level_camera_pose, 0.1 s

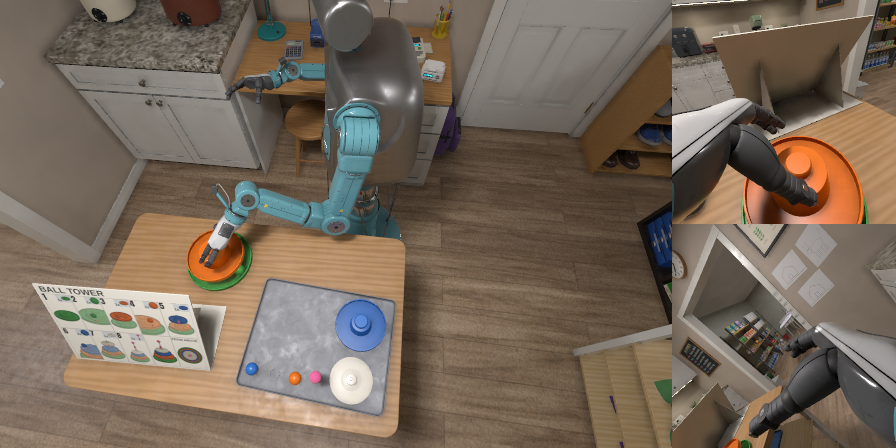R -365 838 979, -31 0 -95, -95 -3 31, 96, tips 15 -12 123, 21 106 124, 4 106 125. L -427 944 443, -57 82 6, 18 6 98, 96, tips 16 7 124, 22 -102 125, 3 -106 125. Base. Camera 1075, -3 88 48, 100 4 0
R409710495469500405405497531096t500500500i500500500m500500500 L393736361443582506518506598096t500500500i500500500m500500500 B500500500

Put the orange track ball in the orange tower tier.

L400730355441581497503506600096t500503499i499498499m501499500
